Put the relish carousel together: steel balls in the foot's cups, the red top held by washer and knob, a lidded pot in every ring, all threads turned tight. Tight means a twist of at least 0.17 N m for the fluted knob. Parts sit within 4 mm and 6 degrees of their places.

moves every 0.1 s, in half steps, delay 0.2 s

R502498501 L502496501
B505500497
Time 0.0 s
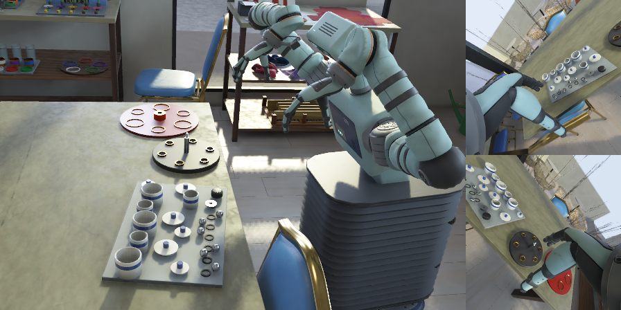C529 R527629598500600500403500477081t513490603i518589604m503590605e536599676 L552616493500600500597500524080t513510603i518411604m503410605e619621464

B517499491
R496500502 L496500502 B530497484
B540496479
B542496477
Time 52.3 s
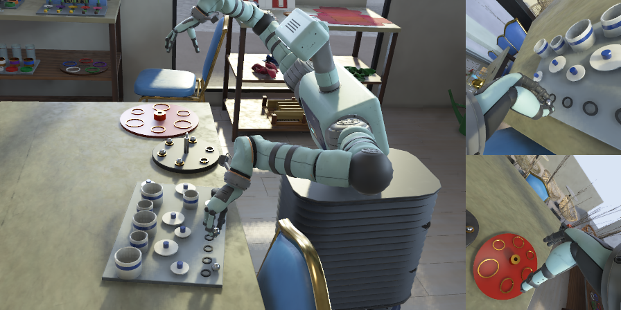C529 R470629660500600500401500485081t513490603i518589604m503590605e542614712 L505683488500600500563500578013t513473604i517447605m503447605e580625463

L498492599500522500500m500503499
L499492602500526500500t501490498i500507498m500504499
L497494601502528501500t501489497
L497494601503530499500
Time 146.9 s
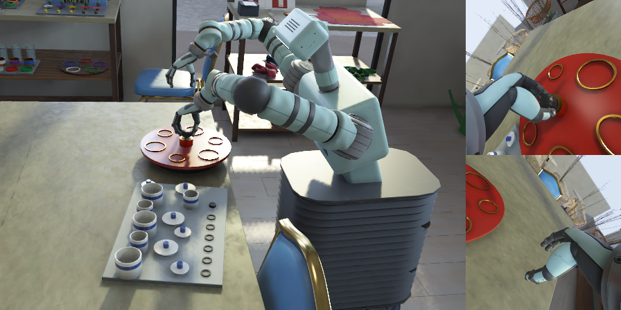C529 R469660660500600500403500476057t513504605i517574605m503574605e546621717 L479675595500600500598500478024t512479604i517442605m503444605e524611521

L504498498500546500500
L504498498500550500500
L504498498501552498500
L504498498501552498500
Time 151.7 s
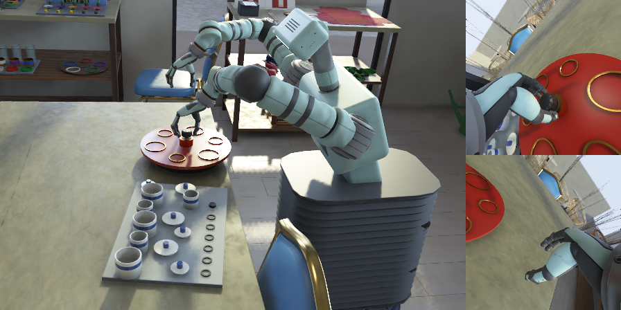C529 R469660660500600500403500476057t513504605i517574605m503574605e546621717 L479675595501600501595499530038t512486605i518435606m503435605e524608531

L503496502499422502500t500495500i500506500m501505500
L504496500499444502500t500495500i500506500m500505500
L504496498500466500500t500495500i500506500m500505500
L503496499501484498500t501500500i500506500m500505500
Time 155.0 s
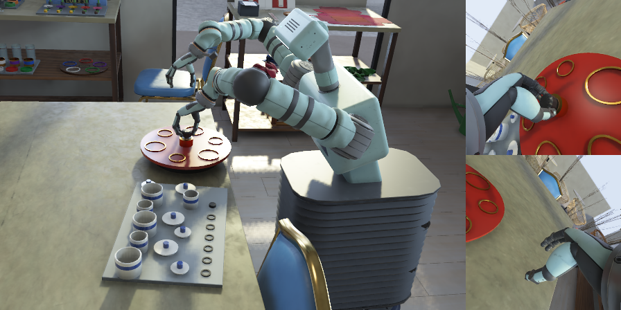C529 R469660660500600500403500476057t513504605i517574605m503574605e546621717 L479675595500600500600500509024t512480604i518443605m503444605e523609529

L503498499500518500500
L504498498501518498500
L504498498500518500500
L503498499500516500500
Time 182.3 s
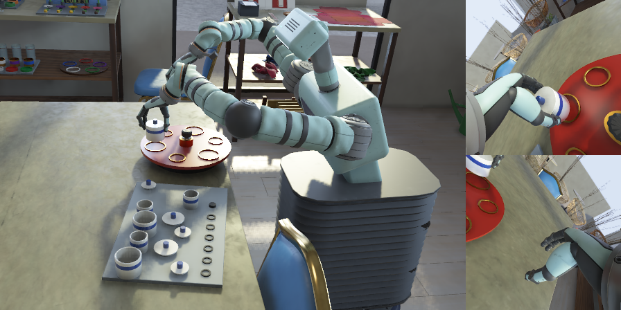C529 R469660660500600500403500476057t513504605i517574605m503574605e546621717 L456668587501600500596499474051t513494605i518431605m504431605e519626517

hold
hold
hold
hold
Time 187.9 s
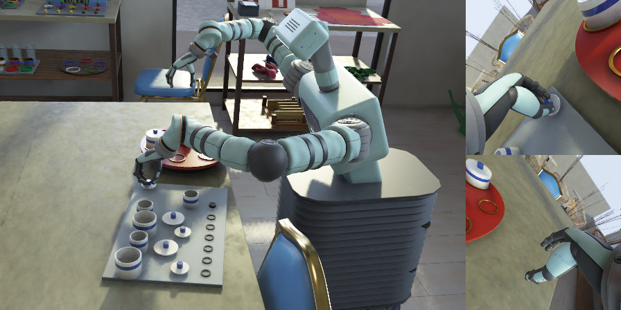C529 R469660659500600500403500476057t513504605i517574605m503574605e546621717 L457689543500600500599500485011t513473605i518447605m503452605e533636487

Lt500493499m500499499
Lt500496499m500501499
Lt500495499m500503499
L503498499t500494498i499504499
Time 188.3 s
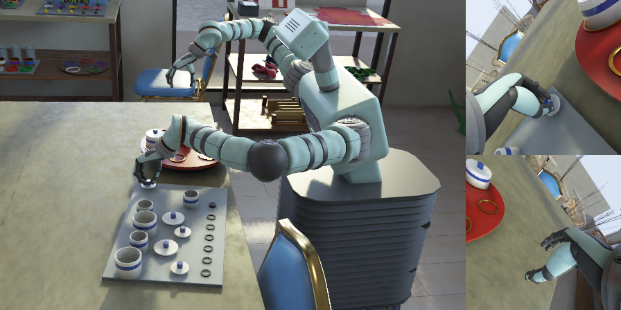C529 R469660659500600500403500476057t513504605i517574605m503574605e546621717 L457689543500600500599500485008t513471604i518450605m503451605e533636487

hold
Lt501493498
Lm501503498
hold
hold
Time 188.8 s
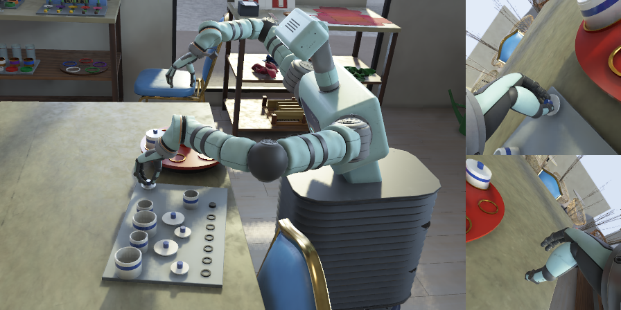C529 R469660659500600500403500476057t513504605i517574605m503574605e546621717 L457689543500600500599500485007t513471604i517450605m503452605e533636487

hold
L503478499
L505456499500498500500
L521440489500494500500
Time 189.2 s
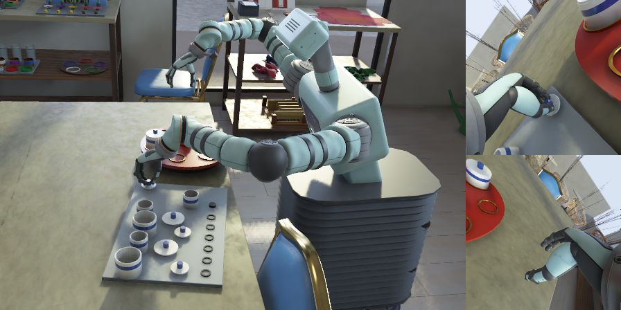C529 R469660659500600500403500476057t513504605i517574605m503574605e546621717 L457688543500600500599500485007t513471604i517450605m504452605e533636487

L537434478502492501500
L555442463502490501500t500493498i500505498m500503499
L569458451500488500500t500492498i500506498
L580472445499488497500t500491497i500507498
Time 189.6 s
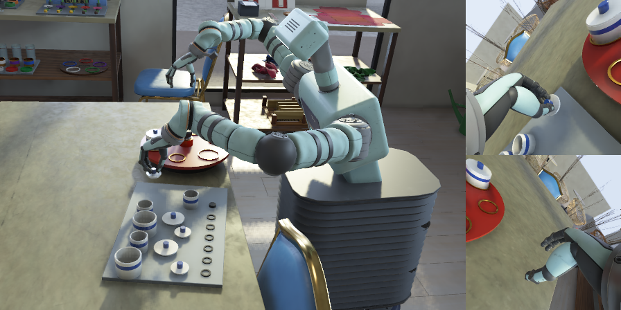C529 R469660659500600500403500476057t513504605i517574605m503574605e546621717 L463676540499600500599501490007t513471604i517450605m504452605e537630484

L581484444499488497500t500490497m500504499
L576492448501488498500t501490497
L566498456501492498500
L546510470498496499500
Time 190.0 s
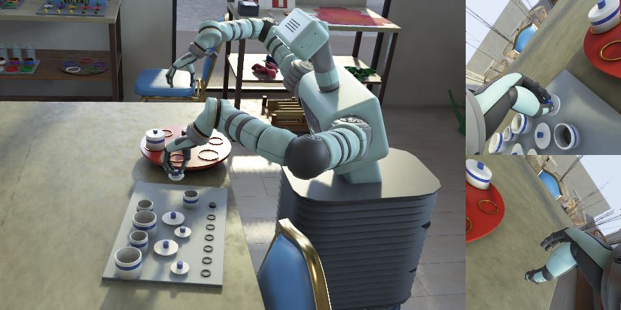C529 R469660659500600500403500476057t513504605i517574605m503574605e546621717 L480671529499600500600501499006t513471604i518451605m503452605e552625473

L525520482
L511516493t501492497i499505498m500503498
Lt500494498i499504498
Lm500502499
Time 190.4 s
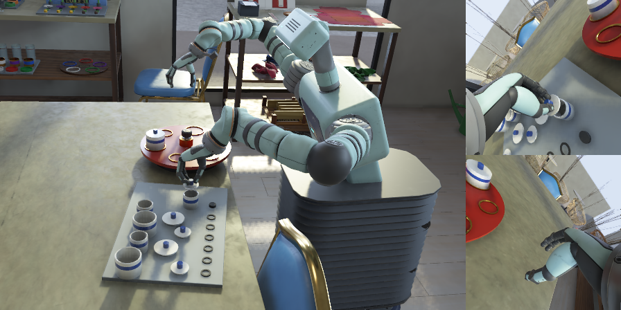C529 R469660659500600500403500476057t513504605i517574605m503574605e546621717 L488674523499600500600501502006t513471604i518451605m503452605e562625468

hold
L502498501
L500510500
L501520498
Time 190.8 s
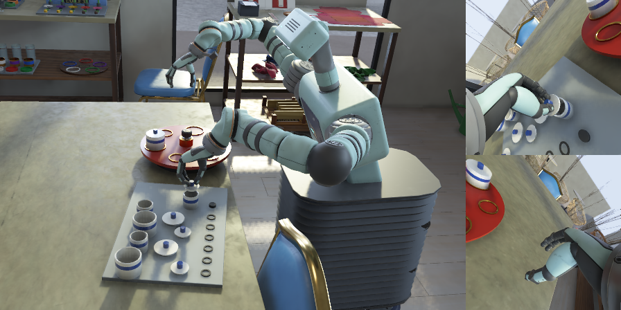C529 R469660659500600500403500476057t513504605i517574605m503574605e546621717 L488675523500600500600500502007t513471604i517451605m503452605e562625468

L501522498
L502518501t500495499i500503499
L502510501t500498500i500501500m500501500
Lt500501500i500499500m500499500
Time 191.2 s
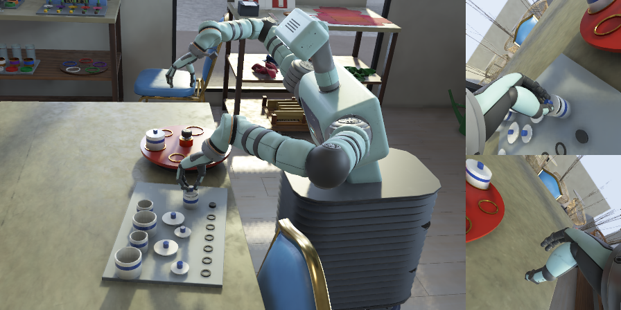C529 R469660659500600500403500476057t513504605i517574605m503574605e546621717 L488679523500600500600500502007t513471604i517451605m503452605e562627468

L503498499i500499500m500498500
Lt500502500i500498500m500498500
Lt500502500i500497500m500497500
Lt500506500i500494500m500493500
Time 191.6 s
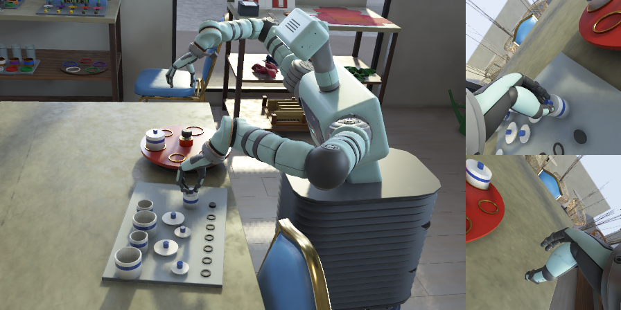C529 R469660659500600500403500476057t513504605i517574605m503574605e546621717 L488681523500600500600500502010t512473604i518449605m503451605e561627468

Lt500511500i500489500m500487500
Lt500515500i500484501m500484500
Lt500515500i500484501m500484500
Li500490500
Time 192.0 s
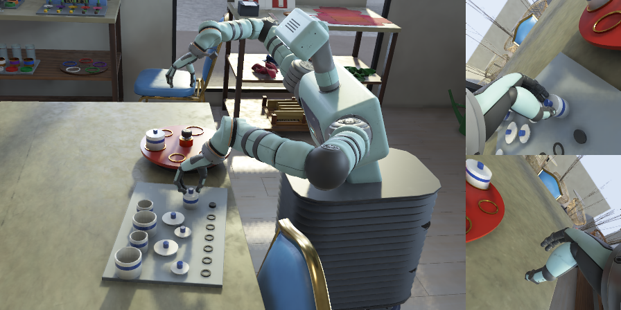C529 R469660659500600500403500476057t513504605i517574605m503574605e546621717 L488681523500600500600500502027t512481605i518440605m503441605e561627468

hold
hold
hold
L500504500
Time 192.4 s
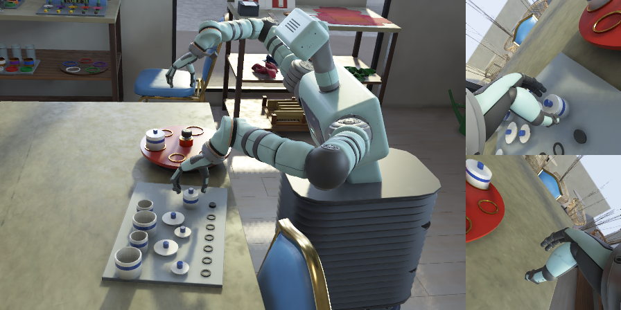C529 R469660659500600500403500476057t513504605i517574605m503574605e546621717 L488681523500600500600500502052t512493605i518428605m503428605e561627468

L500518500e489504503
L501526498t500496500i500505500m501504500e491506504
L501522498i500502500m501501500
L503514499t500498500m500501500
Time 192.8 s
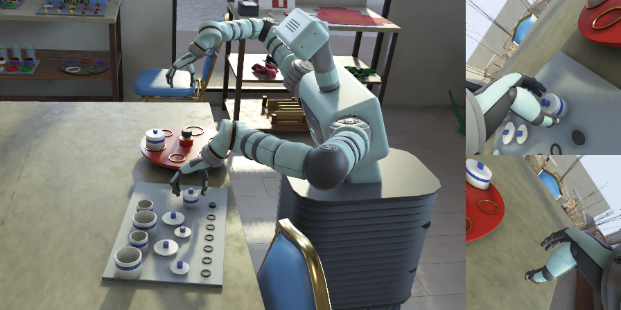C529 R469660659500600500403500476057t513504605i517574605m503574605e546621717 L488684523500600500600500502053t512493605i518428605m503428605e561628468

Lt500499500i500501500m500501500
L502498501t501494500i500505500m500503500
Lt500497500i500504500m500504500
Lt500496500i500505500m500505500
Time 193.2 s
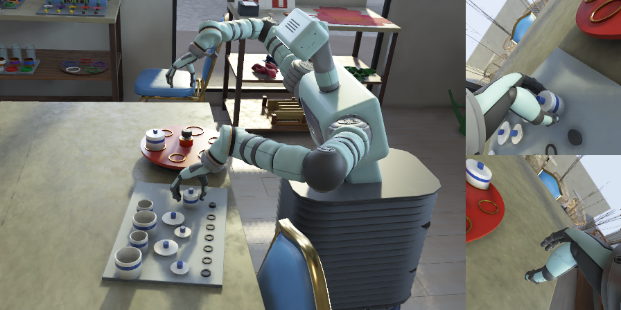C529 R469660659500600500403500476057t513504605i517574605m503574605e546621717 L488687523500600500600500502047t512490605i518431605m503430605e560629468

Lt500496500i500505500m500505500
Li500505500m500505500
Lt500501500i500500499m500505500
Lt500499500i500501500m500501500
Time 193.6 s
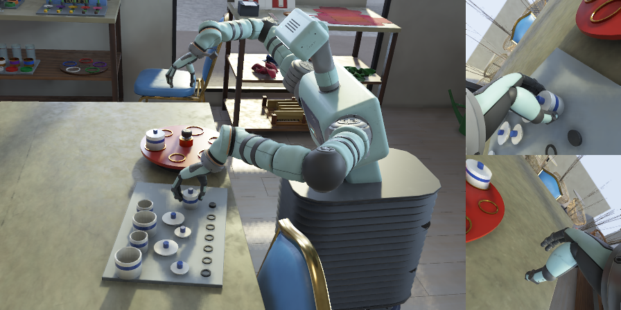C529 R469660659500600500403500476057t513504605i517574605m503574605e546621717 L488687523500600500600500502038t513486605i518436606m504436605e560629468

Lt500493499i500504499m500501499
Lt501487498i500508499m500502499
Lt501489498i500507499
Lm500503499
Li500507499
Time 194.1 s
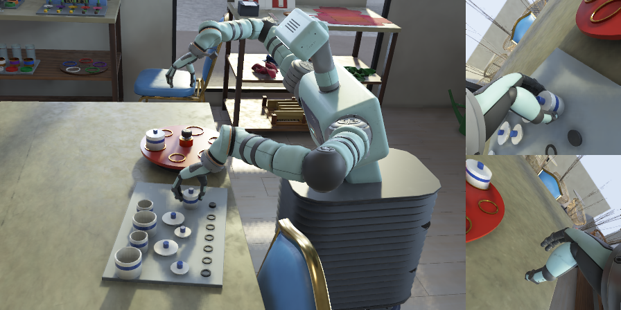C529 R469660659500600500403500476057t513504605i517574605m503574605e546621717 L488687523500600500600500502036t513486605i518437605m504437605e560629468

hold
hold
L502476501
L500452504
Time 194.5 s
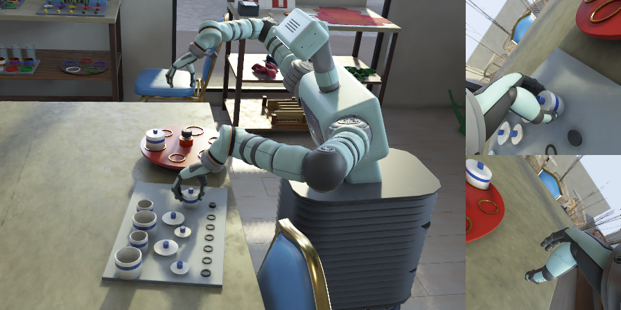C529 R469660659500600500403500476057t513504605i517574605m503574605e546621717 L488687523500600500600500502036t513485604i518437605m503437605e560629468

L494438525
L489432549500502500500t501489498i499508499
L482442573501506498500t501488498i499509499m500504499
L475456588501510498500t501486497i499510498
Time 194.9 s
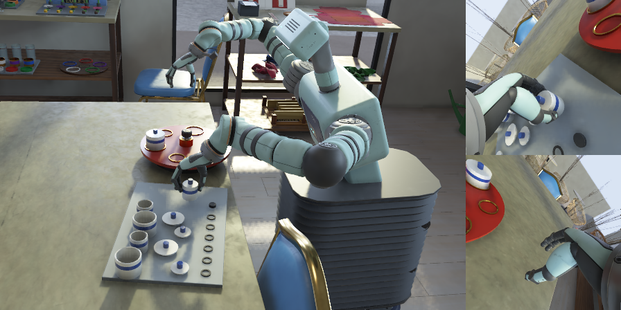C529 R469659659500600500403500476057t513504605i517574605m503574605e546621717 L487678525500600500600500502036t513485604i518437605m503437605e559626469

L474466594500512500500
L474474597499512502500
L476480598501512503500e435490568
L476480598502512501500e441488574
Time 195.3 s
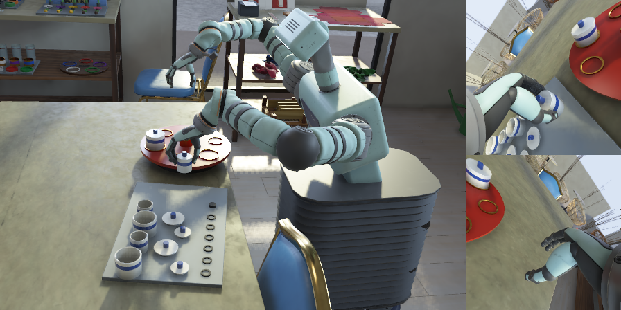C529 R469660659500600500403500476057t513504605i517574605m503574605e546621717 L481668544501600500600499496035t513485604i517437605m503437605e545622479

L474480597502514501500
L474482597502514501500
L474482597502514501500
L474480597501514503500
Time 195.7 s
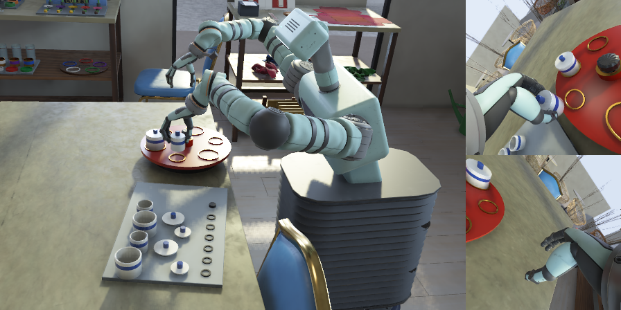C529 R469660659500600500403500476057t513504605i517574605m503574605e546621717 L474664566501600500599499486035t513485604i517437605m503437605e531619495

L474480597501514503500
L474484597502512501500
L473492596503510502500
L473504591502510504500
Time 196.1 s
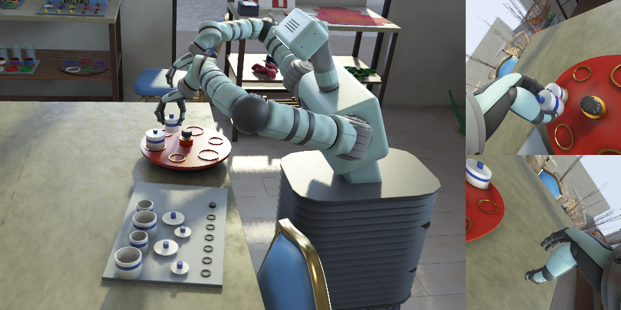C529 R469660660500600500403500476057t513504605i517574605m503574605e546621717 L468661588501600499597499475035t513485604i517437605m503437605e522619514

L480526576501508503500
L485544556502506501500
L491548530
L499540506
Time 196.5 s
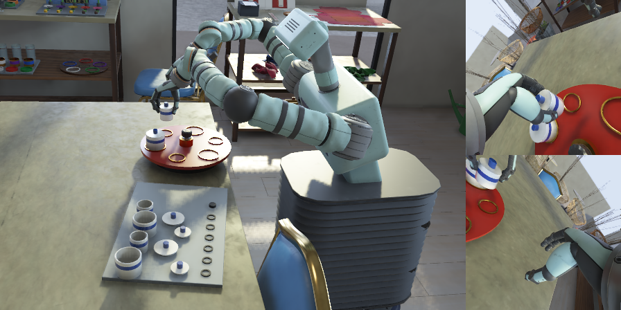C529 R469660660500600500403500476057t513504605i517574605m503574605e546621717 L462663608501600499595499469035t513485604i517437605m503437605e518623534

L500522496
hold
hold
hold
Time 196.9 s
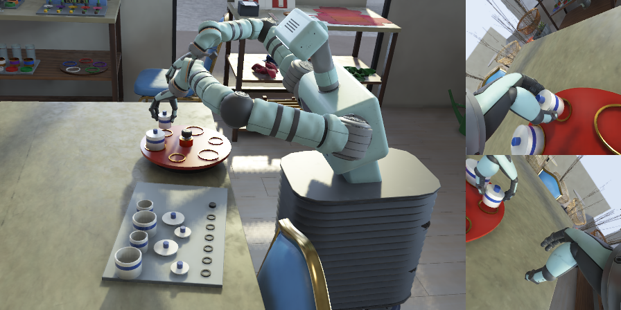C529 R469660659500600500403500476057t513504605i517574605m503574605e546621717 L460672612501600500594499467035t513485604i517437605m503437605e517628538

hold
hold
L502496497
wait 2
L504508498
L507520497
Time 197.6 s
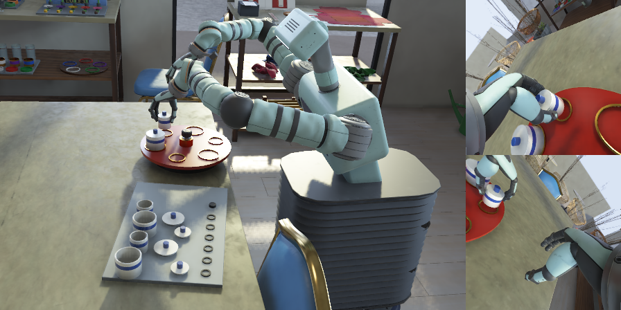C529 R469660659500600500403500476057t513504605i517574605m503574605e546621717 L460672612501600500594499467035t513485604i517437605m503437605e516629537

L505522499
L503518499t500490499i500508499
L504510498t500497500i500503500m500501500
L504502498t500501500i500499500m500499500
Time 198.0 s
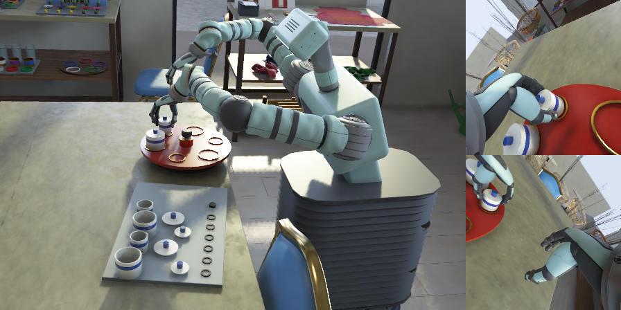C529 R469660659500600500403500476057t513504605i517574605m503574605e546621717 L460677612501600500594499467035t513485604i517437605m503437605e516631537

Lt500501500i500498500m500498500
Lt500501500i500498500m500498500
Lt500502500i500498500m500497500
Lt500505500i500495500m500494500
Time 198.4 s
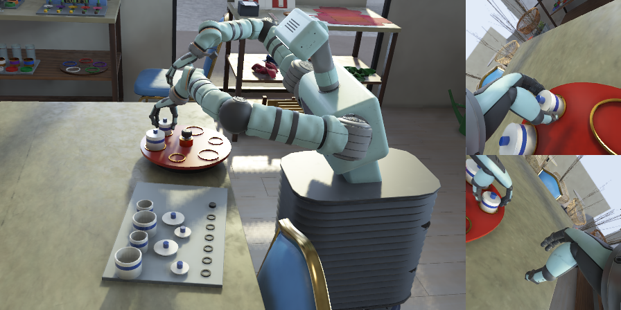C529 R469660659500600500403500476057t513504605i517574605m503574605e546621717 L460678612501600500594499467039t512487604i518435605m503436605e516632537

Lt500506500i500493500m500493500
Li500495500
hold
L501492498
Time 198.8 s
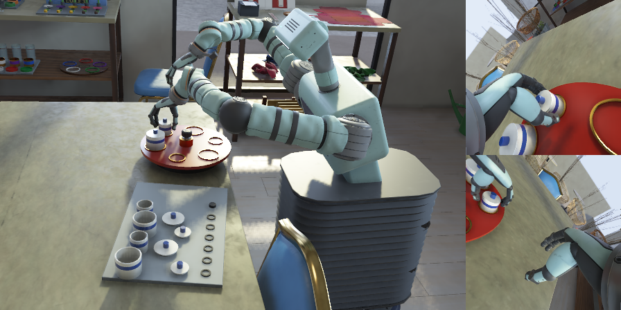C529 R469660659500600500403500476057t513504605i517574605m503574605e546621717 L460678612501600500594499467050t512492605i518429605m503429605e516632537

L502470497
L503446490
L507432469e506464478
L511432446499496502500t501496500i500503500m500503500e510460457
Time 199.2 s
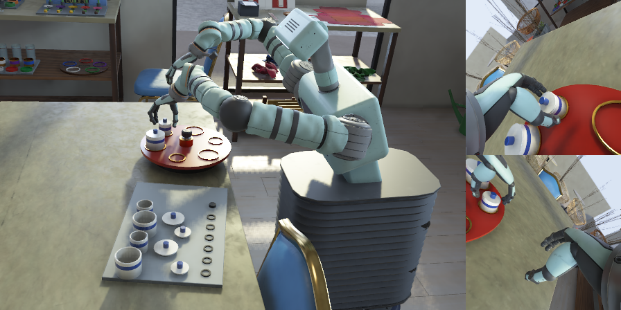C529 R469660659500600500403500476057t513504605i517574605m503574605e546621717 L460674612501600500594499467053t512493604i518428605m503428605e516630537

L514452422500492500500t501490500i500509500m500509500e512472435
L516474407500492500500t500488500i500512500m500512500
L517494398500490500500t500499500i500502500m500503500
L515506397499488497500t500495499i500503499m500501499
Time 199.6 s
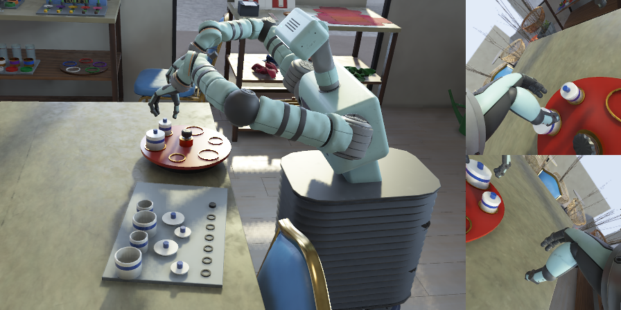C529 R469660659500600500403500476057t513504605i517574605m503574605e546620717 L463662598500600500596500471041t513487605i518434606m503434605e519622526

L517510398499488497500t500499500i500504500m500503500
L519510399498486499500t500496500
L517510398498486499500t500497500m500504500
L517512398500486500500t500496500i500502500m500501500
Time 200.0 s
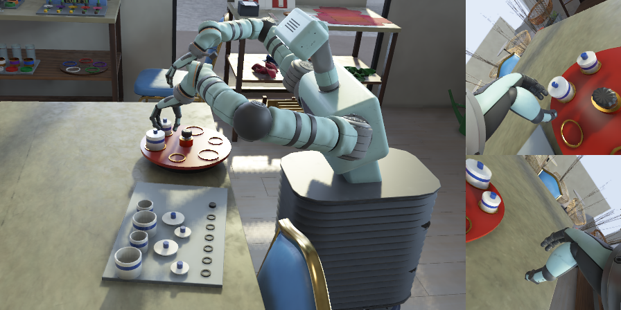C529 R469660659500600500403500476057t513504605i517574605m503574605e546621717 L466664576500600500598500479031t513483604i518440605m503439605e524621507

L517512398500486500500t501491498i500506498m500502499
L517510398498486499500t500499500i500501500m500501500
L517512398498486499500t500496499i500503499m500502500
L517512398498486499500t499503501i500497501m500500501
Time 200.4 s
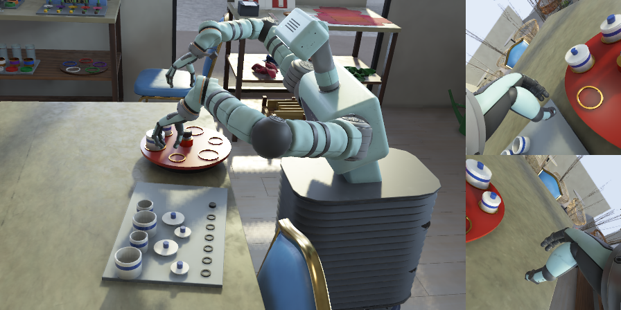C529 R469660659500600500403500476057t513504605i517574605m503574605e546621717 L470667554499600500599501490021t513477604i518445605m503441605e534623490

L516510400498488499500
L516510400500488500500
L518510401500490500500e558502458
L517510403498492499500
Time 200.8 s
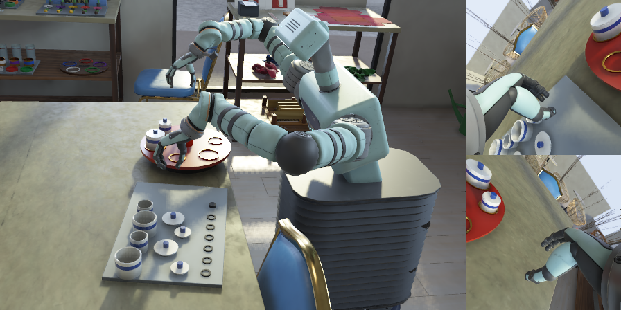C529 R469660659500600500403500476057t513504605i517574605m503574605e546621717 L474670531500600500600500500024t513478604i518442605m503442605e547625477

L515514409498492499500
L514520422500494500500
L509526450
L505526477
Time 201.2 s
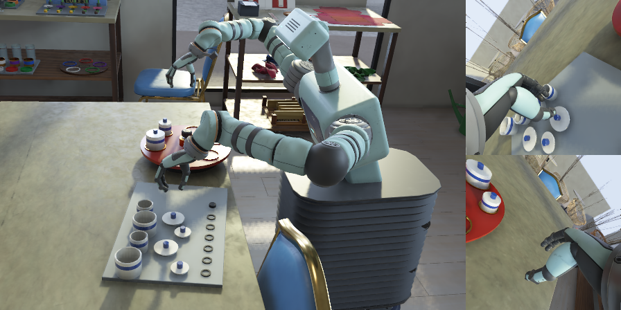C529 R469660659500600500403500476057t513504605i517574605m503574605e546621717 L478673510500600500600500506025t513479605i518442606m503442606e561626468

L502514492
hold
hold
hold
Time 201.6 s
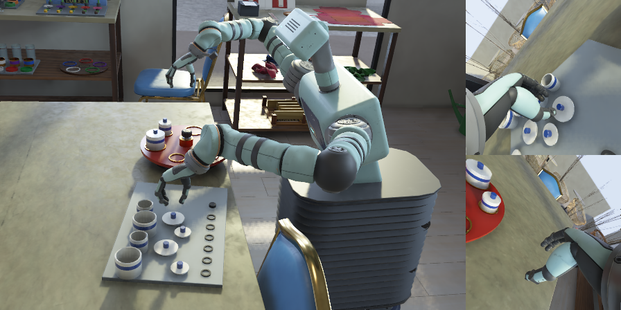C529 R469660659500600500403500476057t513504605i517574605m503574605e546621717 L478678505500600500600500507025t513479605i518442606m503442606e565628466

L502498501
L501498503
hold
L503496502
L503496502
hold
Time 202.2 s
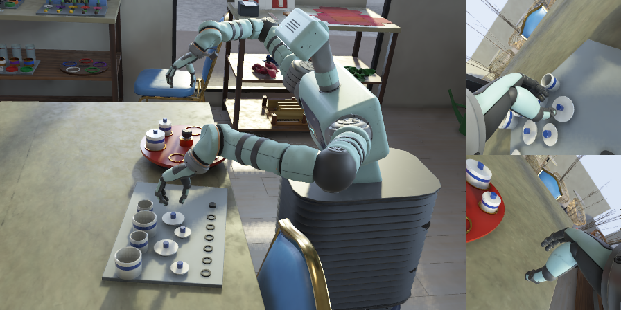C529 R469660659500600500403500476057t513504605i517574605m503574605e546621717 L478678505500600500600500507025t513479605i518442606m503442606e565628466

hold
L500514500
L500538500t500499500i500501500m500501500
L501546498
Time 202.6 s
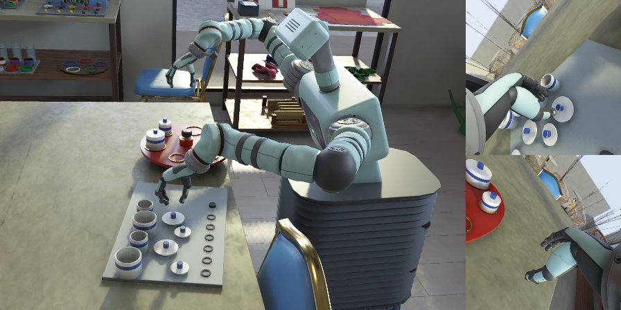C529 R469660659500600500403500476057t513504605i517574605m503574605e546621717 L478678506500600500600500507025t513479605i518442606m503442606e565628466

L501540498t501494499i500504499m500502499
L502524501500498500500t500497500i500503500m500503500
Lt500498500i500502500m500501500
L502498501500500500500t500495499i500504499m500502499
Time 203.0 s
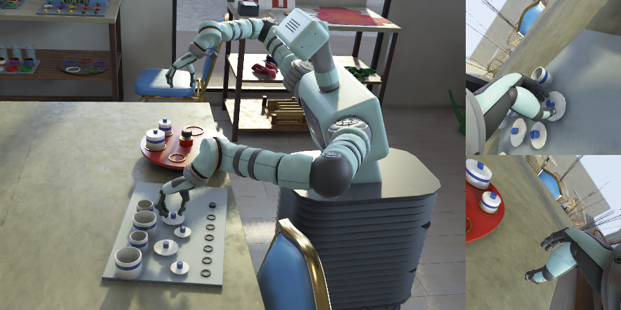C529 R469660659500600500403500476057t513504605i517574605m503574605e546621717 L478688505500600500600500507020t513476604i518444605m503443605e563631466

Lt500499500i500501500m500501500
Lt500496499i500503499m500502499
Lt500500501i500501501m500502501
Lt500498501i500503501m500504501
Lt500497501i500503501m500504501
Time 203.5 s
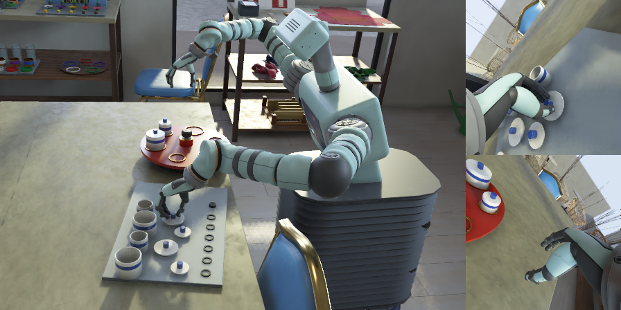C529 R469660659500600500403500476057t513504605i517574605m503574605e546621717 L478689506500600500600500508013t513473604i518448605m503446605e563631466

Lt500495500i500506500m500506500
Lt500499499i500504499m500506499
Lt500500499i500502499m500506499
Lt500493498i500505498m500501499
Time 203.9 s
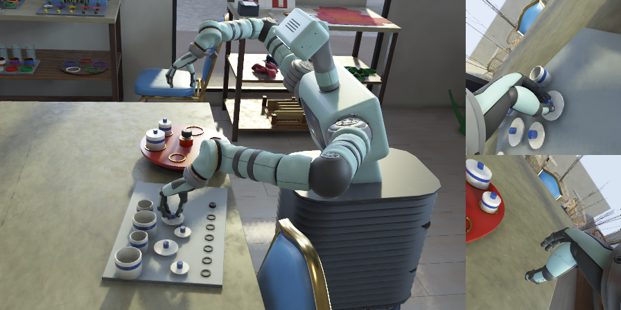C529 R469660659500600500403500476057t513504605i517574605m503574605e546621717 L478689506500600500600500508008t513471605i518450606m503451606e563631466

Lt501487497i500506498m500500499
hold
Lt501490497i499507498m500502499
Lm501504498
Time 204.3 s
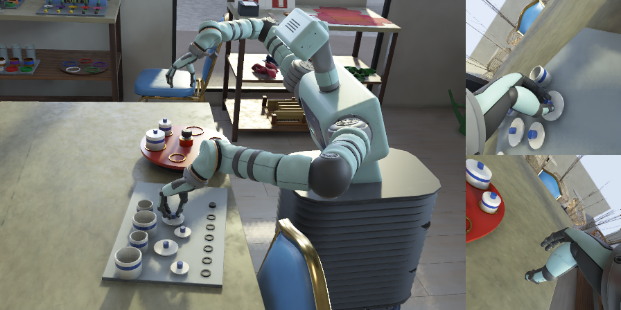C529 R469660659500600500403500476057t513504605i517574605m503574605e546621717 L478689506500600500600500508006t513470605i518451606m503451606e563631466

hold
hold
L503478499
L503458499500498500500
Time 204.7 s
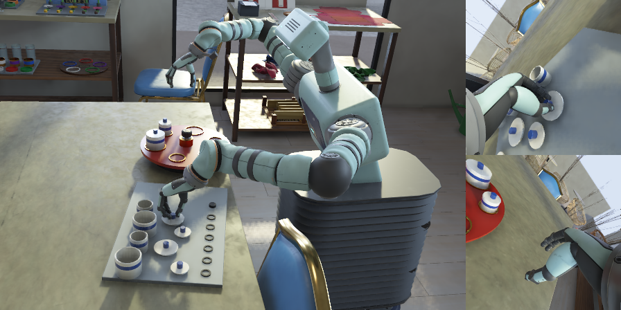C529 R469660659500600500403500476057t513504605i517574605m503574605e546621717 L478689506500600500600500508006t513470605i518452606m504451605e563631466

L498438496500494500500
L487426490500492500500
L469434474500488500500
L451450461500486500500t501489497i499508498
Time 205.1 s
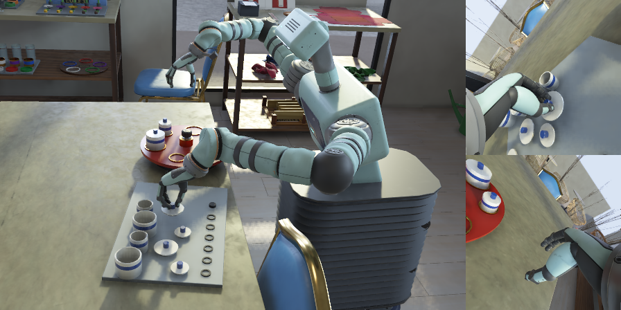C529 R469660659500600500403500476057t513504605i517574605m503574605e546621717 L477679505500600500599500511006t513470605i518452606m504451605e564629466

L444474454500488500500t501488496i499509497e462496517
L447494456499490502500t501487496
L461506467499492502500
L479514480
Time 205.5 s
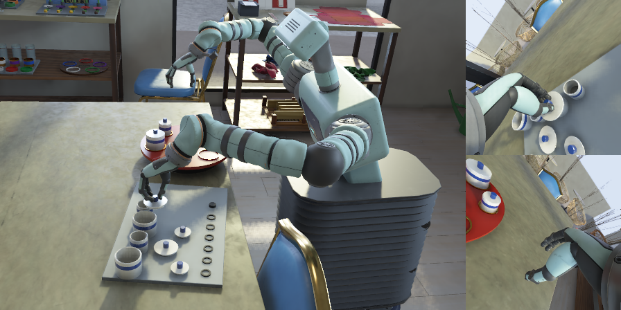C529 R469660659500600500403500476057t513504605i517574605m503574605e546621717 L466671496501600501598499520006t513470605i518452606m504451605e559627469

L494510491
hold
L502498501
hold
